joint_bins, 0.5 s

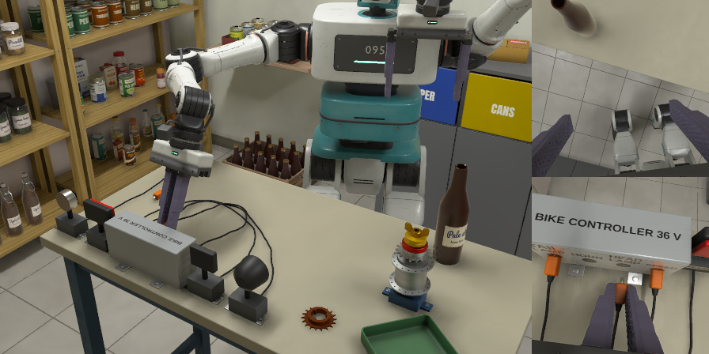R joints 84 51 -78 76 -115 79 -130, 641 -410 53, 38 -18 -91, -42 -91 0, 14. L joints 139 21 -111 82 -45 97 -125, 430 97 292, 0 0 -100, 0 -100 0, 128. Torso joints 242. Base. Camera 1623 -31 735, -86 -15 -49, -16 99 -1

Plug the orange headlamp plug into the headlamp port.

127 126 129 119 130 124 121 0 128 128 128 128 128 128 128 255 128 128 128 128
